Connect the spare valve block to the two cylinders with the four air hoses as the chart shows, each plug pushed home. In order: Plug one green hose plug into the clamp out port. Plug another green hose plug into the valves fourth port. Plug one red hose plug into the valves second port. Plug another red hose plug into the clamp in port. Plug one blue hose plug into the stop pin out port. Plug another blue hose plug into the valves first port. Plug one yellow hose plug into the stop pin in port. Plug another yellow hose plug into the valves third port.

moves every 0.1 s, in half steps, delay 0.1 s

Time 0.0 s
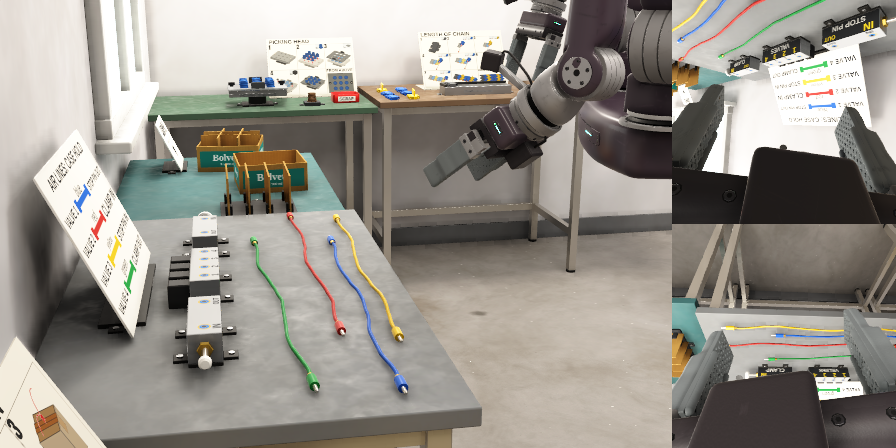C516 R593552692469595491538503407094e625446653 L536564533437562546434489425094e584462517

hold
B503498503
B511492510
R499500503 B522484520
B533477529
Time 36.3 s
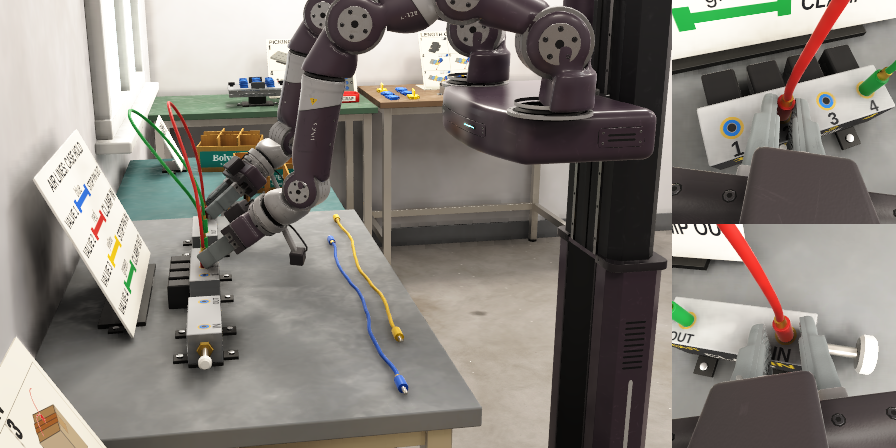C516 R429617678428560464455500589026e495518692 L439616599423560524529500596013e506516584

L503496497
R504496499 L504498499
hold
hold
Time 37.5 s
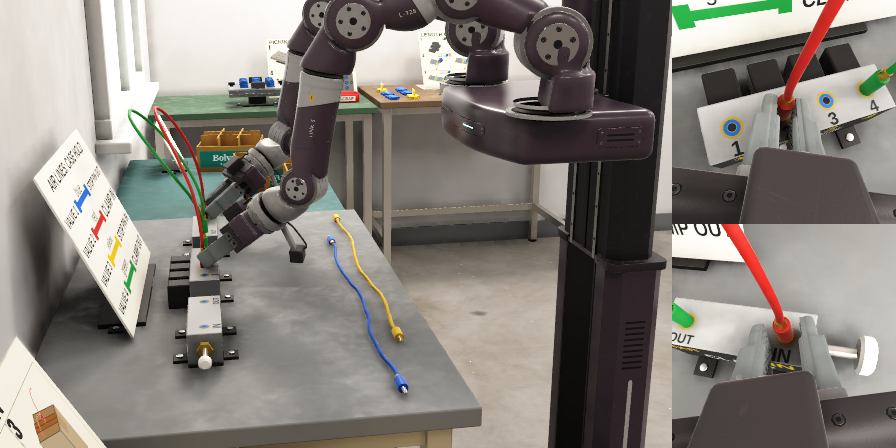C516 R429617678428560464455500589026e495517692 L439616599424561523529500596013e506515584

hold
L503498497500500500514
hold
hold
L502498499
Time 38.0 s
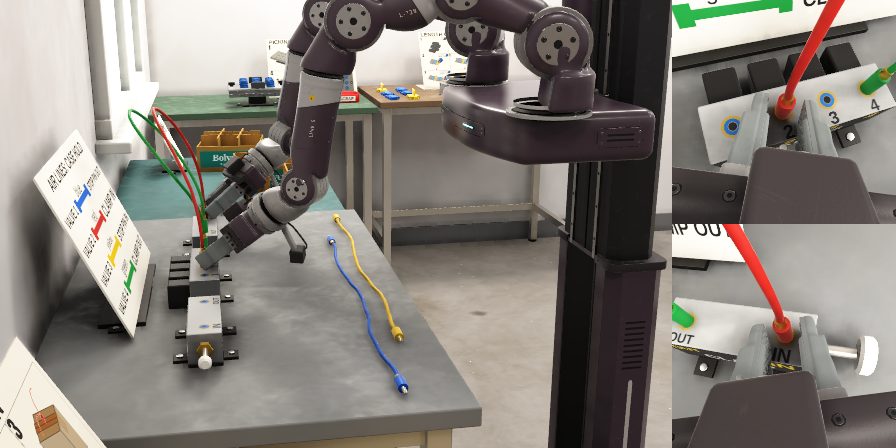C516 R429617678428560464455500589026e495517692 L440616599424561523529500596027e506515584

R504498499 L504498499
R517486504501500497500 L517488493499500498500
R537472511503500497500 L537474484498500494500
R551462516511498489500 L555464470493506488500
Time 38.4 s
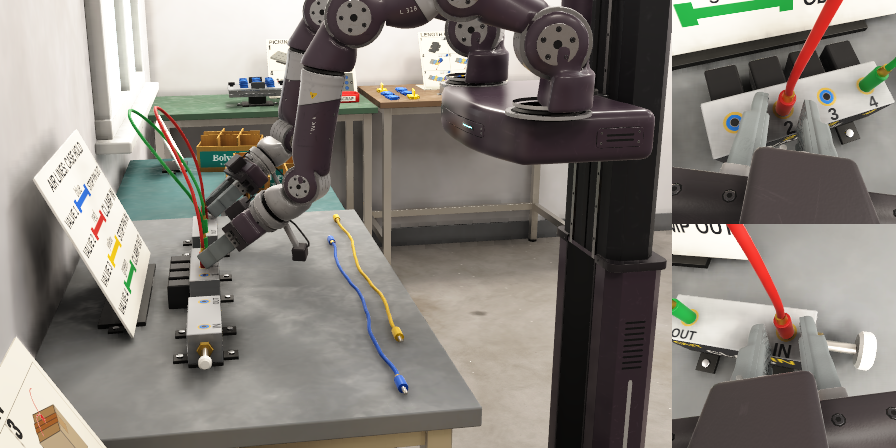C516 R431615679429561464455500589026e495516693 L442614598425562523529500596027e506514584

R560462515520494479500 L565462458488512479500
R565464511526492473500 L573464446482516475500
R565468507528490472500 L574470437479518474500
R563472503528488472500 L574476431478518472500
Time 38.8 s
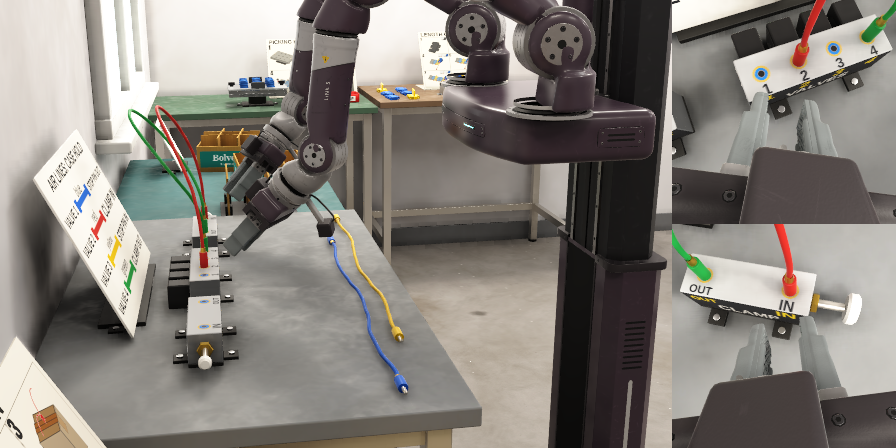C516 R444608682440575471451494587026e500501693 L456607589437574522538505593027e510499578

R565476501527488475504 L572480425476518473503
R565482496527486475500 L571484423475516475500
R566484494527484476500 L568486422473516476500
R563488491527482476500 L566488423473516476500
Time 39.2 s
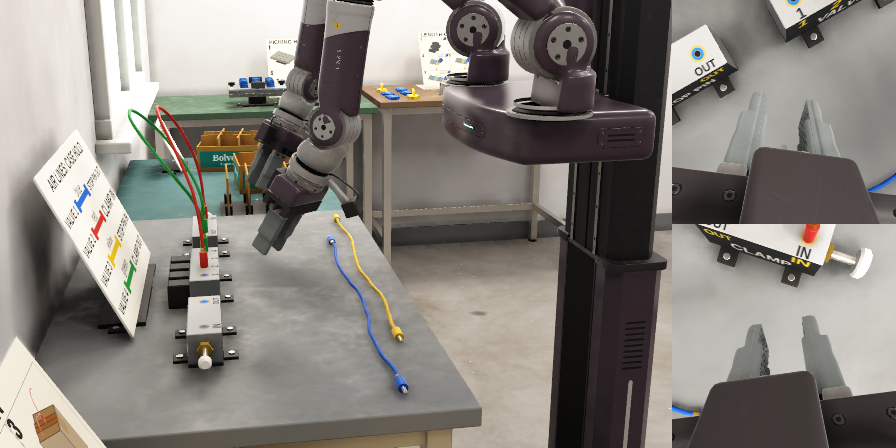C516 R457603682457589482441488580030e504488688 L470603574454587515550512586030e516487569

R560492489527480476504 L565490423474516478504
R560494488528478478500 L560494423472518479500
R557494486526478479503 L558494422470518479500
R556496485526478479500 L558496424470516477500
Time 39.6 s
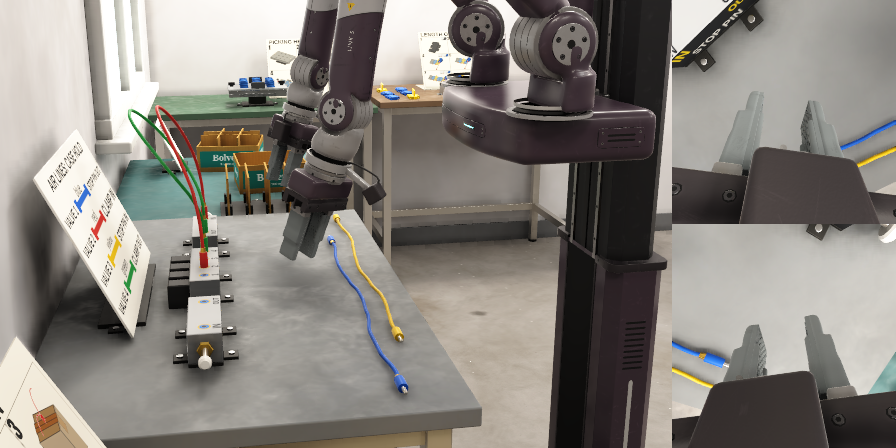C516 R469602680473596495428483567037e508481681 L483601558469595503563518575034e521481563

R552500484525476482500 L557496426470516477505
R551504487525476482500 L553498428472516479500
R549506487525474482504 L552498428472516479500
R544510487525474482500 L552502428472516479500
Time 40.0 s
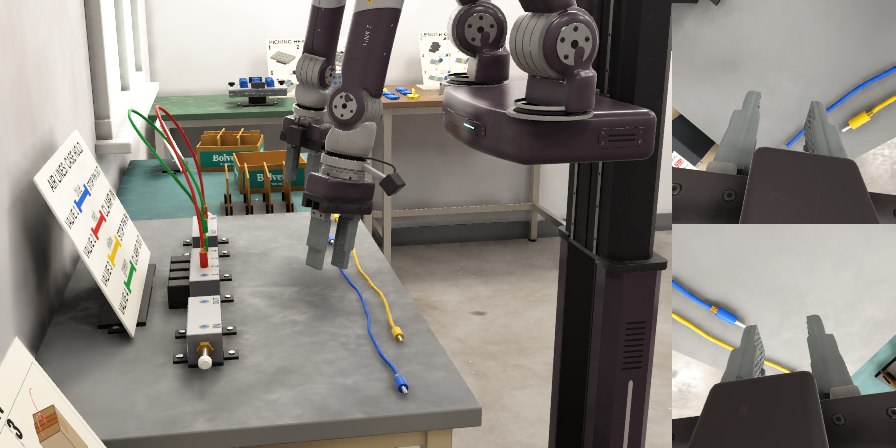C516 R480602677486599509415483551041e511479673 L495601543483598487574522563039e529481560

R541512488524476484500 L550504431472516479504
R539516489524474484500 L550506431472516477500
R535518491524474484500 L549510432472518477500
R531524492524474484500 L547516434472518477500
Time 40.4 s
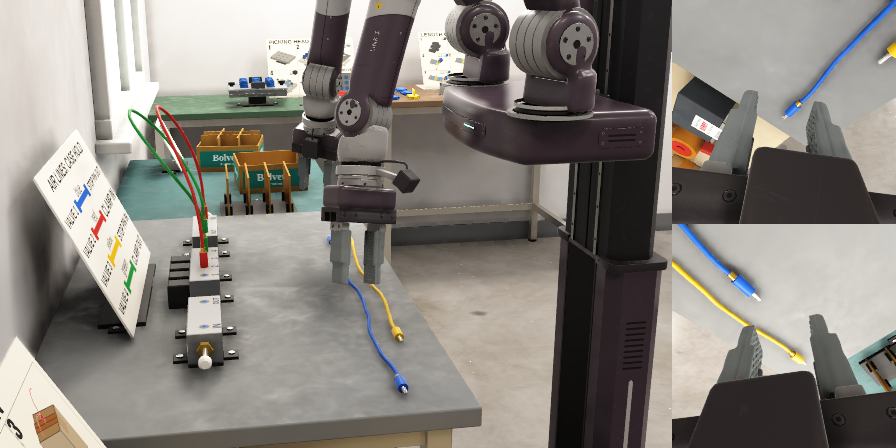C516 R488605674494597525406486530041e511482664 L505602528496595470585519550043e534484558

R527526492525474486500 L546522437474518478500
R523530493525474488500 L543530440476518477500
R519532495524472491500 L541538445476520477500
R516536496524472491500 L531544458479522478500
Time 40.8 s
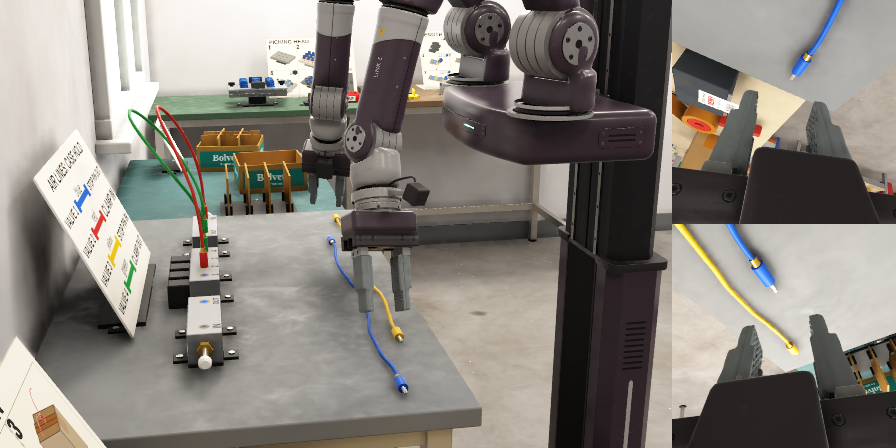C516 R493611673497591542401492509041e509489654 L514608515506589454593512535043e535492555

R512536498524474491500 L521546470481522479500
R508536499523476493500 L513544484485520484500
R504532499522478496500 L508538493487518488500
R502520499514484499500 L504522499491512493500
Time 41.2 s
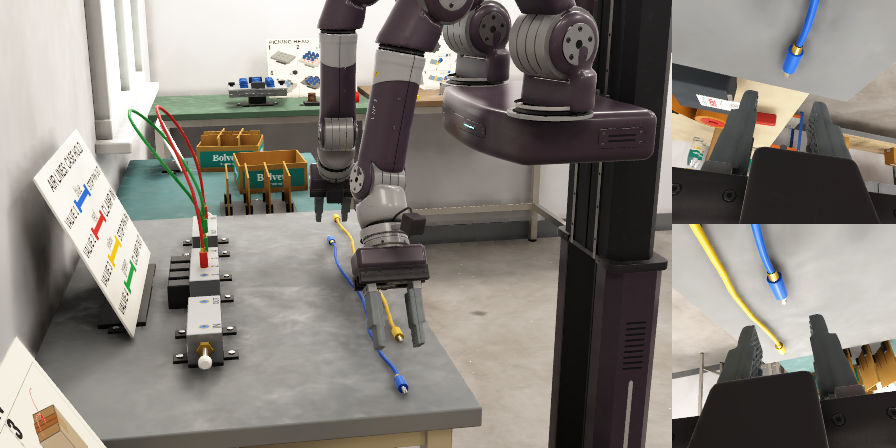C516 R495619672493583556401499490041e507501645 L518618509510582443598502520043e532504553

R501508502 L503508501
L503500503500502500500
L503498503
hold
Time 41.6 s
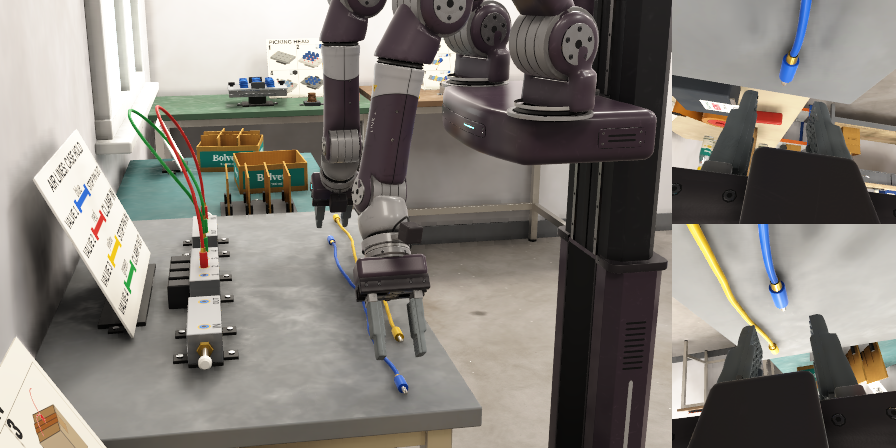C516 R495621672490580559401500485041e508506641 L518620509510580441599500516043e532508554

hold
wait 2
L501498504
R501500504
hold
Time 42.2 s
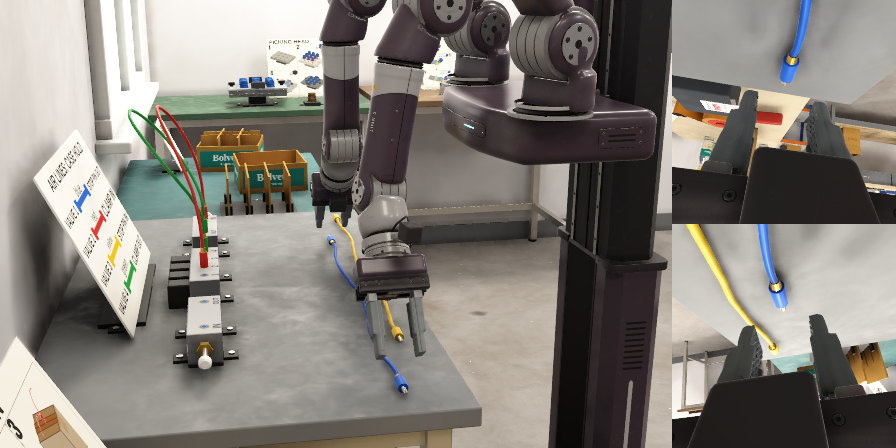C516 R495621672490580559401499485041e508506641 L518620509510580441599500516043e531508554

hold
hold
R503512503500500500488 L503512501500500500487
R503524503 L503526501
R501532504 L501532502
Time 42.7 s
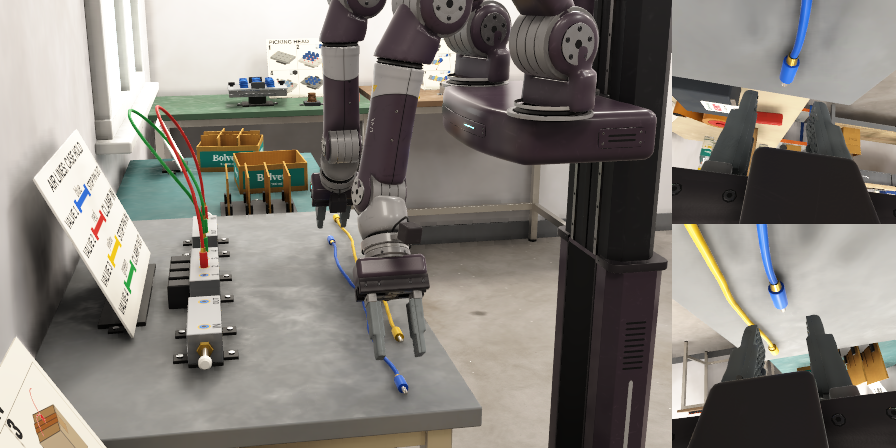C516 R495622673490580559401499485029e507507642 L518621509510580441599500516043e531509554

R501532504500502500500 L501532502
R503528503 L503526503
R503520501 L503520503
hold
